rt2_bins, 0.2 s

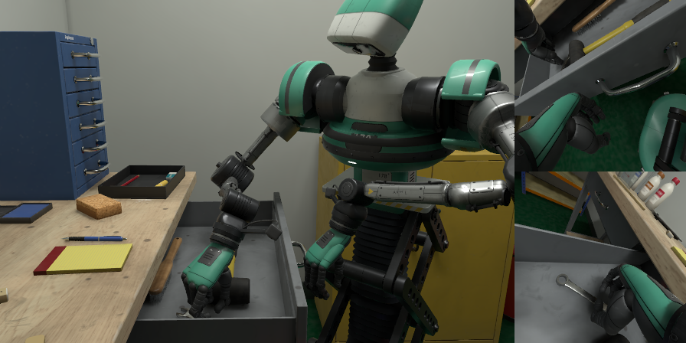R 539 -102 25, 0 0 -100, 100 1 0, 6, tips 17 31 106, 18 60 108, 7 44 65, -10 42 58, -23 41 52. L 287 10 21, -21 15 -97, -79 55 26, 25, tips 15 -27 124, 21 -67 125, 4 -67 125, -12 -67 122, -28 -70 109. Camera 1034 411 493, -75 -61 -25, -63 78 0

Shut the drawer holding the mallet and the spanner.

0 128 128 159 128 128 128 222 128 127 128 128 130 128 128 128 132 128 127 131 129 126 132 136 118 129 128 128 128 188 128 128 128 128 128 128 128 128 128 128 128 128 128 128 128
